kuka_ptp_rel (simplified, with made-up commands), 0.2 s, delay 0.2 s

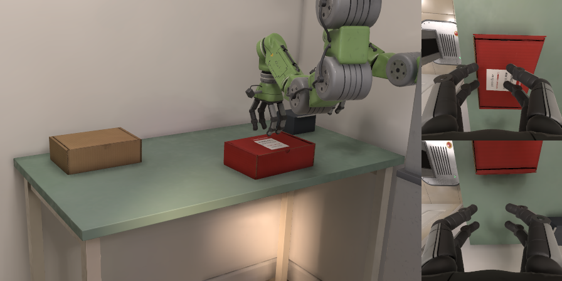R joints 0 -17 84 43 52 -137 49, 510 -196 185, 4 0 -100, 100 5 4, 49, tips 18 -33 146, 18 32 147, -18 33 146, -18 -33 146. L joints -18 -4 57 59 58 -144 -102, 503 63 148, 0 -1 -100, 100 5 0, 48, tips 19 33 147, 18 -32 147, -18 -31 147, -18 31 147. Torso joints 777. Base. Camera -843 1159 634, 80 -53 -30, -54 -84 3

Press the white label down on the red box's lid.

R: PTP_REL {A1 -0.01, A2 -0.12, A3 0.08, A4 0.07, A5 0.01, A6 -0.02, A7 0.02}
R: GRIP(49.3)
L: PTP_REL {A1 5.68, A2 -3.11, A3 3.67, A4 0.74, A5 2.89, A6 -3.38, A7 -2.79}
L: GRIP(50.1)
